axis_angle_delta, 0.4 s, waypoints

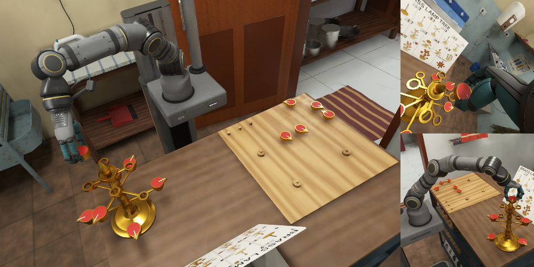R 452 -396 351, 0 0 -100, 94 -33 0, 36, tips 12 15 104, 18 63 105, 3 63 105. Base. Camera 1012 -267 830, -66 24 -71, 44 89 -12

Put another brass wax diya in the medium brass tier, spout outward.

position: -5.4 -3.6 -7.2; rotation: -0.25 0.88 -0.41 0.2; gripper: 2.1; thumb: 0.0 1.4 -0.2; index: 0.0 -0.9 -0.1; middle: 0.0 -0.5 -0.1
base: 0.0 0.0 0.0
